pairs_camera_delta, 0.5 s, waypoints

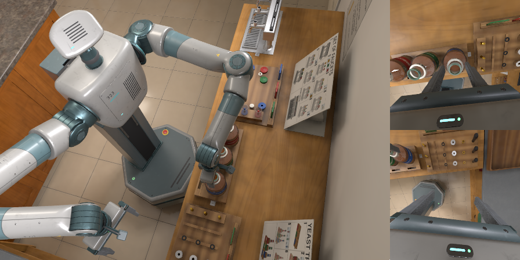R -242 341 955, 14 44 89, -52 80 -31, 128. L 80 201 1211, 14 44 89, -28 88 -39, 65. Base. Camera 1345, -14 -44 -89

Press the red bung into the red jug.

R: position x=+0 y=+0 z=+0 rotation rx=-0.1 ry=+0.0 rz=+0.0 | L: position x=+13 y=-74 z=-19 rotation rx=-0.9 ry=-3.0 rz=-6.1 grip=-15 | base forward=+0 left=+0 turn_left=+0.0
